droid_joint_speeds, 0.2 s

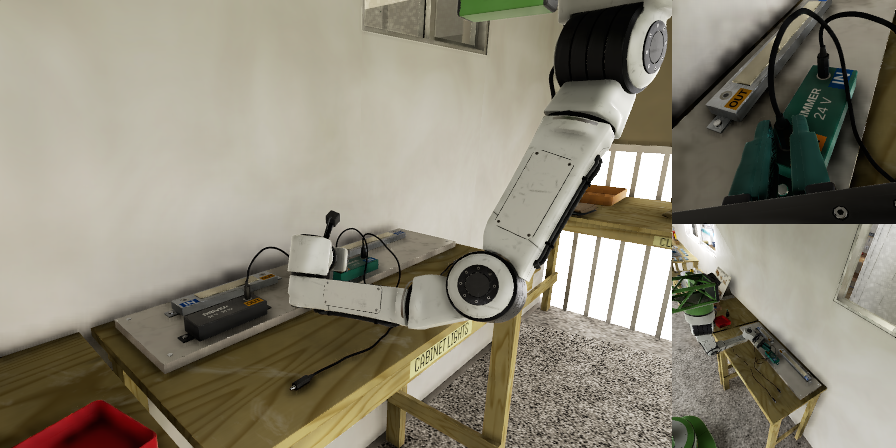R joints -71 26 73 74 -93 -69 -91, 831 -24 65, 37 -84 -39, -92 -40 0, 16. Torso joints 556. Base. Camera 245 740 416, 59 -77 -26, -79 -61 0

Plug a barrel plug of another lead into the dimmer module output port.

[0.02, 0.03, 0.00, 0.00, 0.01, -0.01, -0.01, 0.75, 0.000, 0.000, 0.000, 0.00]
